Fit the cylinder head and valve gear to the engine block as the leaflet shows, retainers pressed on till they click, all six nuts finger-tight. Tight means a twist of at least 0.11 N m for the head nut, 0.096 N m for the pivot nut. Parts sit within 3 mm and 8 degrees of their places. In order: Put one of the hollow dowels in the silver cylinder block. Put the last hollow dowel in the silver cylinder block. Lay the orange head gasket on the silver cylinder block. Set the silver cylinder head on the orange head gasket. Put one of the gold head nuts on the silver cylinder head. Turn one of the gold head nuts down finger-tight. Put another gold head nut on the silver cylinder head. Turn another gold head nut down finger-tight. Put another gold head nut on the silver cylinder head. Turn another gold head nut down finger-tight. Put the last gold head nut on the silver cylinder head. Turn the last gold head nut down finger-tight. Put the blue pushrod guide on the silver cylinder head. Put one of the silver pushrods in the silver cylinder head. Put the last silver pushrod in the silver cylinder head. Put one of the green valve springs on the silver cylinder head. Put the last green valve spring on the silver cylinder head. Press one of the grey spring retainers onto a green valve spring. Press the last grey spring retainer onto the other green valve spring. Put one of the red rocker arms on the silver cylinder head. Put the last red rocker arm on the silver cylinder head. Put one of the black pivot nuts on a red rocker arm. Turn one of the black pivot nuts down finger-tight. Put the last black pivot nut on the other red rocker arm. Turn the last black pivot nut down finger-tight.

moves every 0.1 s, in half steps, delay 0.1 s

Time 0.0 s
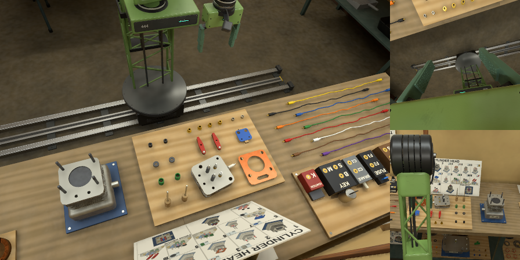C558 R528639419500600500406500467104e489499496

hold
R500496500
R500486500e500486500
R500474500e500472500
R500462500e500462500
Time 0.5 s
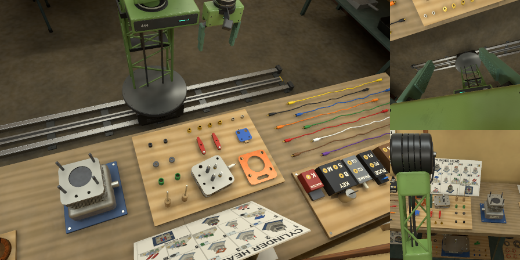C558 R528637419500600500406500467104e489498497

R500452500e497458505
R500448500e497456505
R498456501e499458503
R500462500e500460500
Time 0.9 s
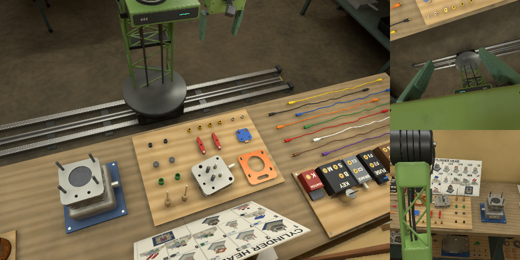C558 R528627420500600500406500467104e488489497

R500462500e500460500
R500458500e500460500
R500462500e501460497
R500460500e502460499
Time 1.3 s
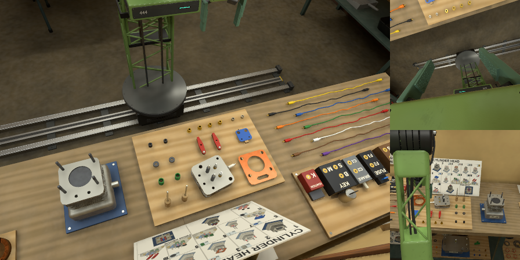C558 R528618420500600500406500467104e488480497

R500460500e500460500
R500460500e500460500
R500462500e501460497
R500460500e500458500
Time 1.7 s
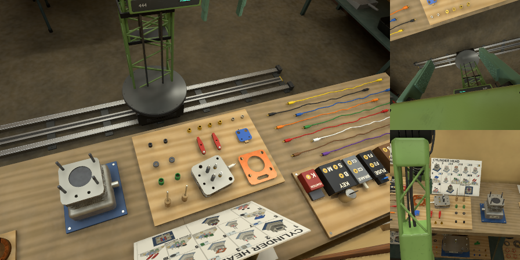C558 R528609419500600500406500467104e488472497

R500462500e501460497
R500470500e504462492
R500484500e504476492
hold
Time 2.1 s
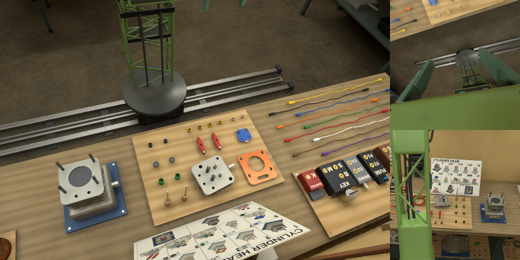C558 R528602419500600500406500467104e489463497

hold
hold
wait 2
B500503497
B500513488
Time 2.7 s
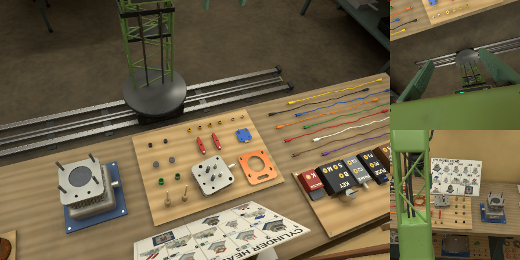C558 R528602420500600500406500467104e489462496

B500527475
B499540463
B498549454
B496554449
